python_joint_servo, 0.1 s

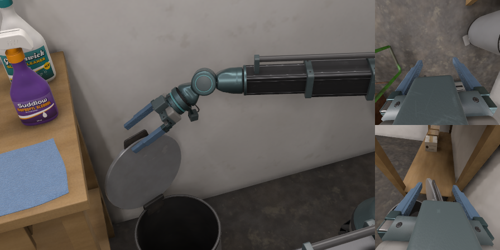R joints 18 128 128 31 -36 -36, 881 -367 613, 86 3 -50, 4 -100 0, 80. L joints 0 203 138 0 -90 0, 793 170 495, 0 0 -100, 0 -100 0, 80. Torso joints 245. Camera 915 521 1508, -14 -69 -71, -96 27 -7
right.servo_j([0.317, 0.128, 0.128, 0.540, -0.625, -0.636])
right.gripper.move(0.080)
left.servo_j([-0.001, 0.203, 0.138, -0.001, -1.568, 0.000])
left.gripper.move(0.080)
torso.move(0.245)

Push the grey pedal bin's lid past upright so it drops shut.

right.servo_j([0.306, 0.129, 0.129, 0.484, -0.651, -0.590])
